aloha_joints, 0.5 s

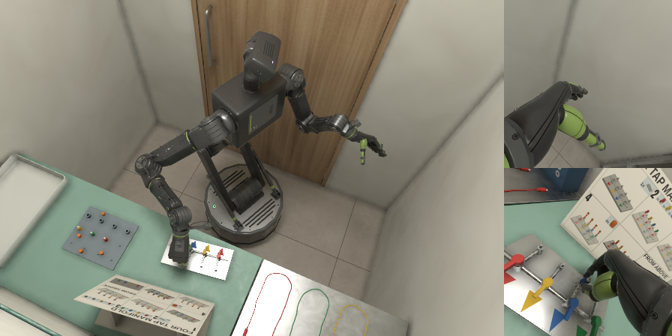R joints -44 52 50 116 40 -74 45, 292 -590 60, 1 0 -100, 66 -75 0, 1, tips 15 36 124, 17 59 125, 6 44 64, -10 41 57, -22 40 52. L joints 15 13 -3 130 -13 -87 98, 521 278 184, 82 -30 -49, -29 -95 9, 96, tips 15 12 123, 21 -106 124, 4 -106 125, -13 -107 122, -28 -104 102. Torso joints 469. Base. Camera 757 -723 1542, -35 36 -86, 68 73 3
[0.264, 0.219, -0.049, 2.274, -0.223, -1.516, 1.708, 1.00, 0.015, 0.012, 0.123, 0.021, -0.106, 0.124, 0.004, -0.106, 0.125, -0.013, -0.107, 0.122, -0.028, -0.104, 0.102, -0.764, 0.914, 0.877, 2.020, 0.706, -1.289, 0.794, 0.01, 0.015, 0.036, 0.124, 0.017, 0.059, 0.125, 0.006, 0.044, 0.064, -0.010, 0.041, 0.057, -0.022, 0.040, 0.052, 0.469, 0.000, 0.000, 0.000]

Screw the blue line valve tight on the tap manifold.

[0.261, 0.219, -0.049, 2.273, -0.224, -1.512, 1.709, 1.00, 0.015, 0.012, 0.123, 0.021, -0.106, 0.124, 0.004, -0.106, 0.125, -0.013, -0.107, 0.122, -0.028, -0.104, 0.102, -0.329, 1.091, 0.402, 1.918, 0.498, -1.939, 1.772, 0.00, 0.018, 0.053, 0.118, 0.019, 0.045, 0.119, 0.006, 0.045, 0.062, -0.010, 0.042, 0.056, -0.022, 0.041, 0.051, 0.471, 0.000, 0.000, 0.000]
